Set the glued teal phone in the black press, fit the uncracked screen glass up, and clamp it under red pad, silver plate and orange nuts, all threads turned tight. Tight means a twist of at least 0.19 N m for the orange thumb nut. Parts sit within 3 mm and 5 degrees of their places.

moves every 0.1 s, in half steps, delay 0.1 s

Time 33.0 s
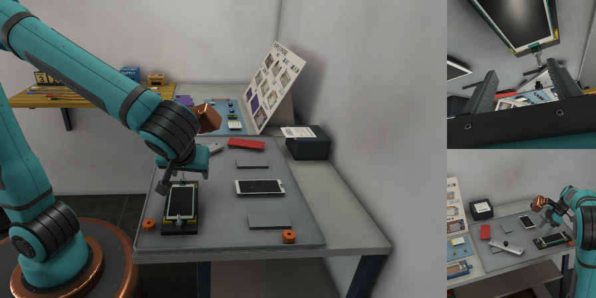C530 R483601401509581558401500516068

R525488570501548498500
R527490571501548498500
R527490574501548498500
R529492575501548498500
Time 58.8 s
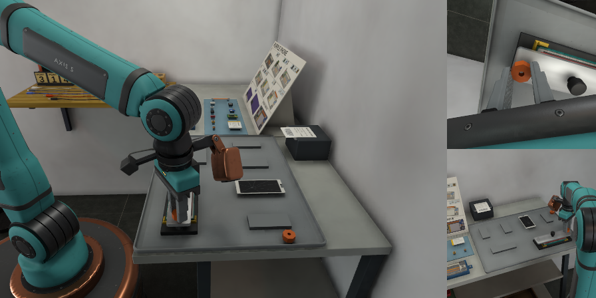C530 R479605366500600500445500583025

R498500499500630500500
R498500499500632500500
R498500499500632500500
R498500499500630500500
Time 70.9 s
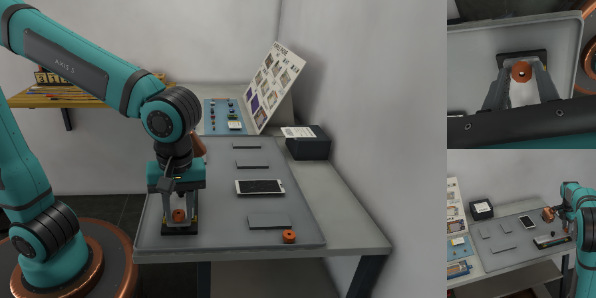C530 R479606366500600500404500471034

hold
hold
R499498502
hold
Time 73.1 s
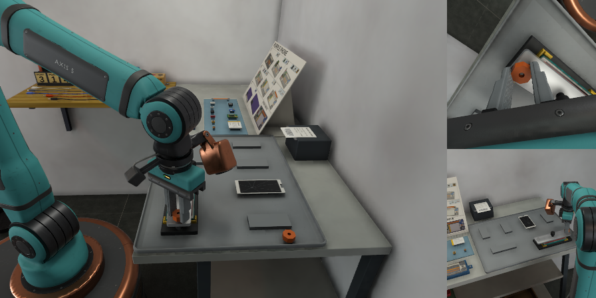C530 R479606365500600500417500556025

R502498501500630500500
R502498501500630500500
R502498501500630500500
R502498501500630500500
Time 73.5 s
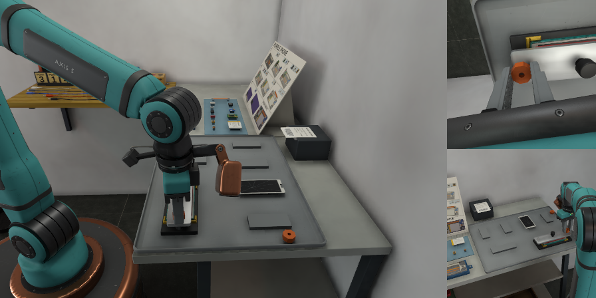C530 R479606365500600500481500598025

R500498500500630500500
R500498500500630500500
R500498500500630500500
R500498500499630502500
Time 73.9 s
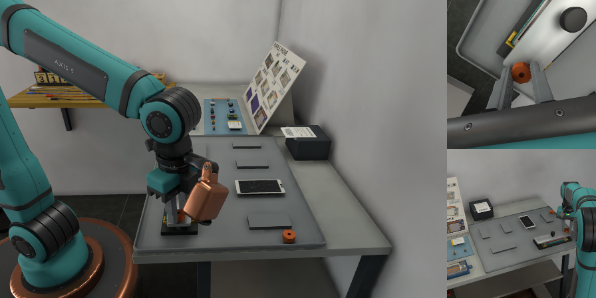C530 R479606366500600500564500577025

R500498500499630502500
R500498500499630502500
R500498500499630502500
R498498499499630502500
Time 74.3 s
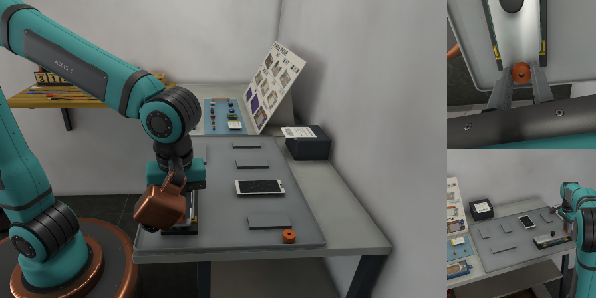C530 R479606366500600500600500509025

R498498499500628500500
R498498499500628500500
R498498499500630500500
R498498499502630501500
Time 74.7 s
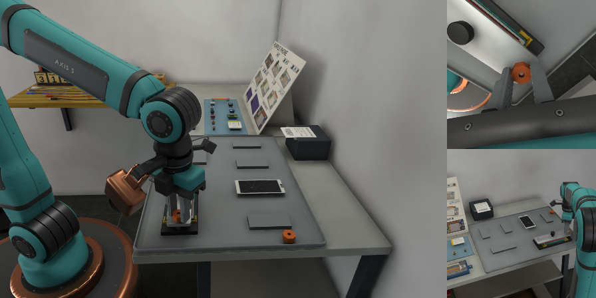C530 R479606366500600500577499437025

R498498499502630501500
R498498499500630500500
R497498500500606500500
R497496500500564500500
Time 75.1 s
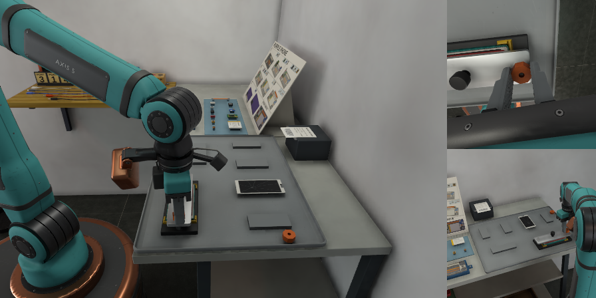C530 R479606366500600500519499402025

hold
hold
hold
R497496500500486500510
R497496500500468500509
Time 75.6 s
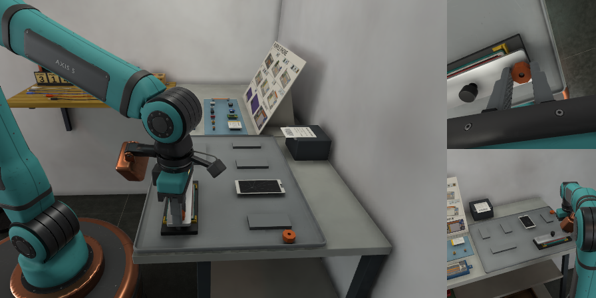C530 R479606366500600499491500400025

R497496500500434500500
R500498500500404500500
R500498500500382500500
R499498502500376500500
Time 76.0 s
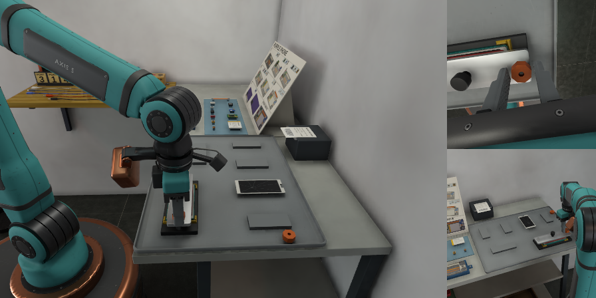C530 R479606365500600500524500403034

R497498500500374500500
R497498500500374500500
R497498500500374500500
R499498502500374500500
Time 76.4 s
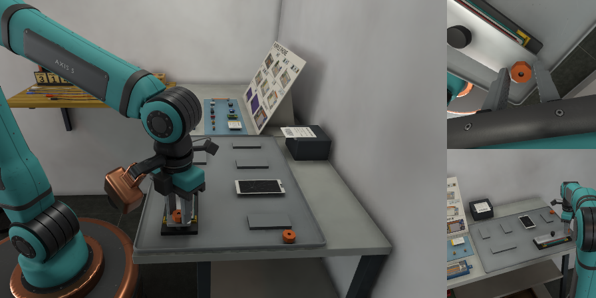C530 R479606365500600500579500438034

R499498502500376500500
R499498502498376499500
R497498500498376499500
R497498500498374499500
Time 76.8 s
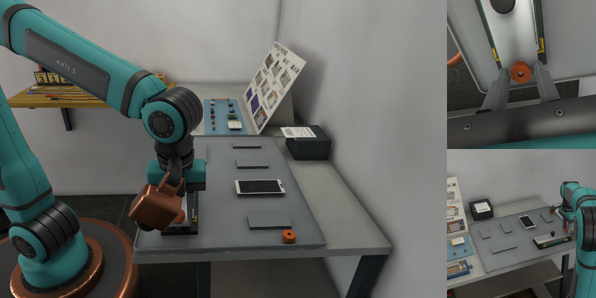C530 R479606366499600500599501510034

R498498499500374500500
R500498500500374500500
R497498500501376498500
R497498500501376498500
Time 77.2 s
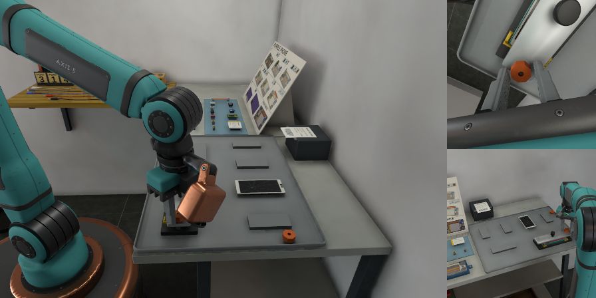C530 R479606366500600499565501576034

R497498500500376500500
R500498500500374500500
R499498502500374500500
R497498500500374500500
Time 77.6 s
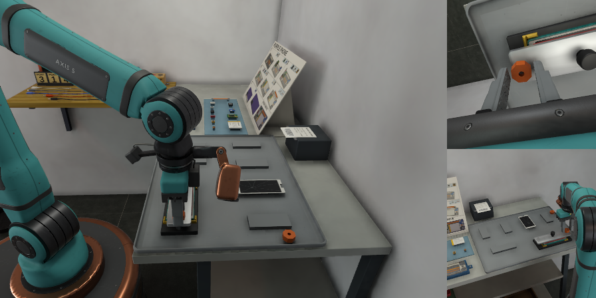C530 R479606366500600499485501599034

R497498500500376500500
R497498500500376500500
R500498500502376501500
R497498500502382501500
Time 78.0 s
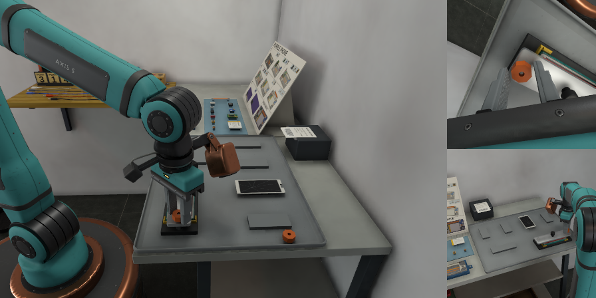C530 R479606366500600499421501561034

R500498500502416501500
R497498500
hold
R497498500500500500500
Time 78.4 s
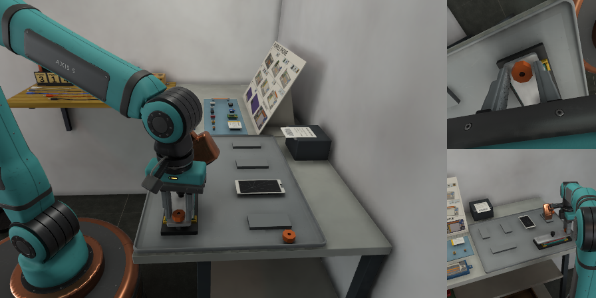C530 R479606366500600500401500511034

hold
R499498502500500500492
hold
hold
R500498500500500500492
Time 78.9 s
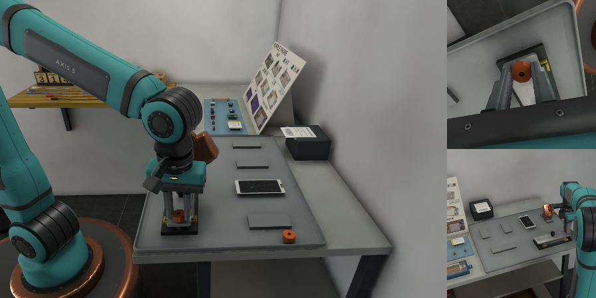C530 R479606366500600500400500509026

hold
R500498500498500499492
R500498500498508499500
R500498500498544499500
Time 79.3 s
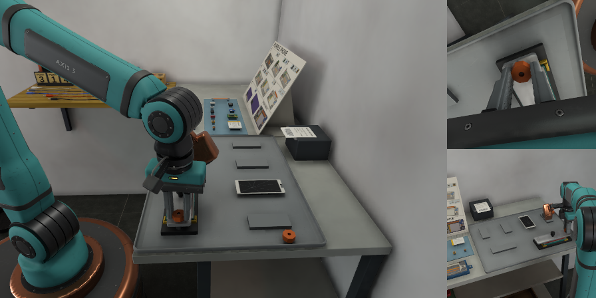C530 R479606366499600500400499509025

R500498500498584499500
R500498500498616499500
R500498500498626499500
R500498500498628499500
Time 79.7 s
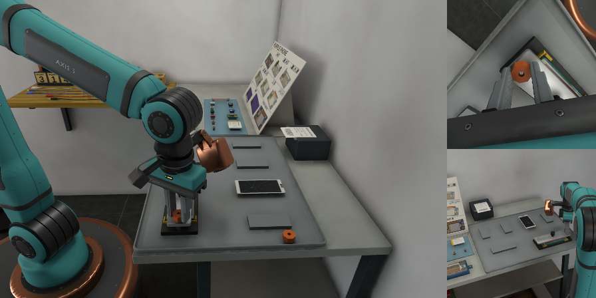C530 R479606366499600500417499555025

R500498500498628499500
R500498500498628499500
R500498500498630499500
R500498500498630499500
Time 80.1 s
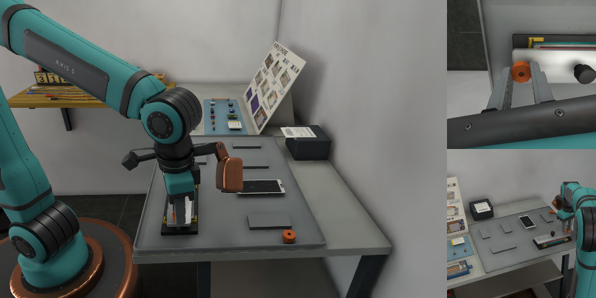C530 R479606366500600501479499598025

R500498500497630500500
R499498502499628502500
R499498502499628502500
R499498502499628502500
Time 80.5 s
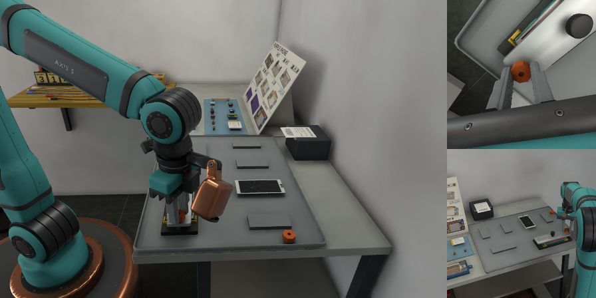C530 R479606366500600501546499589025

R499498502499622502500
R499498502499586502500
hold
hold
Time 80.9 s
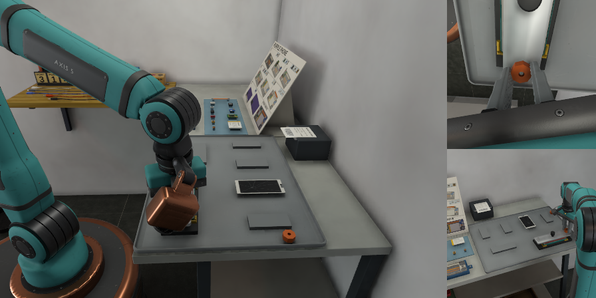C530 R479606365501600500594499535025

hold
hold
R499498502500538500500
R499498502500570500500
R499498502500568500500
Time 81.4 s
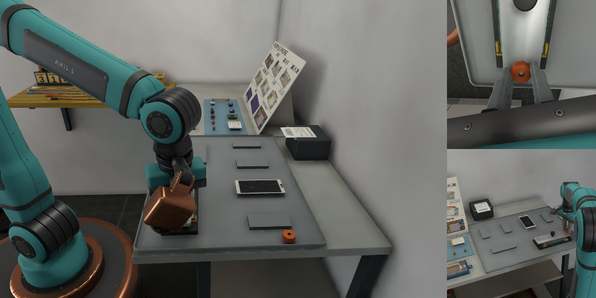C530 R479606365500600500594500533025

R499498502500538500500
hold
hold
hold
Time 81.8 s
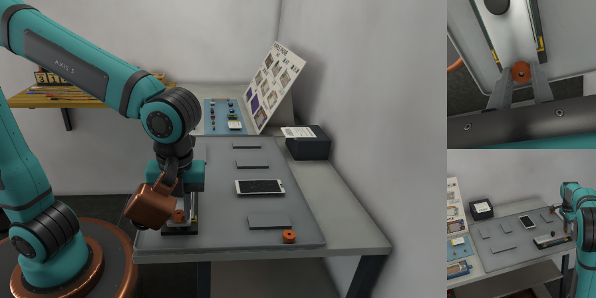C530 R479606365500600500600500503025

R499498502500504500512
hold
R499498502500504500500
hold
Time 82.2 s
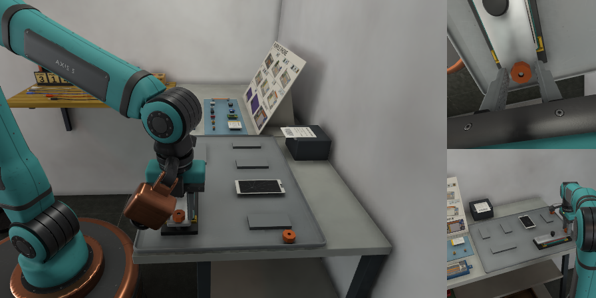C530 R479606366500600500600500501037

hold
hold
R503482500
R514466499
R548452495
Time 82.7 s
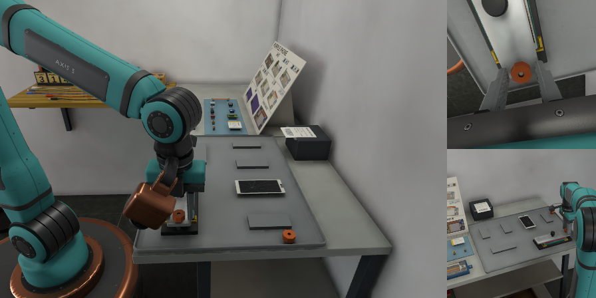C530 R479606366500600500600500501037

R585452494
R616468491
R630484490
R635502490
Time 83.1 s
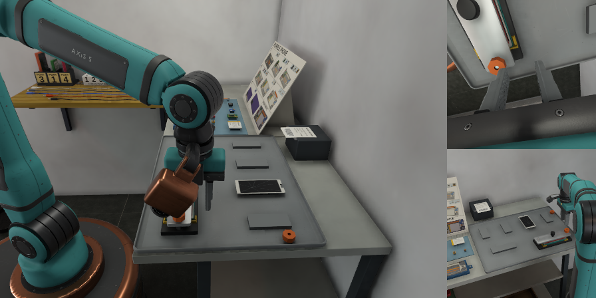C530 R491598365500600500600500500037

R637510491
R635520490
R633526490
R624532491
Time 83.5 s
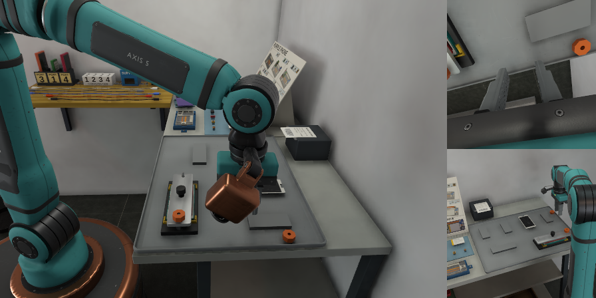C530 R516599363500600500600500500037

R609534494
R578532494
R547526497
R518514500
